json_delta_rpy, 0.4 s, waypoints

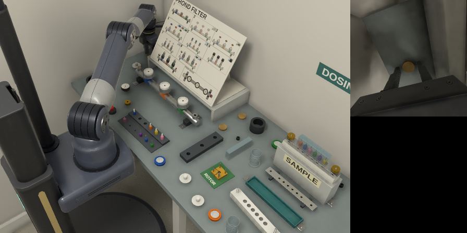R 586 429 821, 0 -1 -100, 0 -100 1, 46. Base. Camera -233 -850 1892, 43 57 -70, 79 -61 -1

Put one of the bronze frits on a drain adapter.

{"arm": {"position": {"x": 0.1, "y": 0.1, "z": -4.8}}, "base": {"forward": -0.2, "left": 0.0, "turn_left": 0.0}}
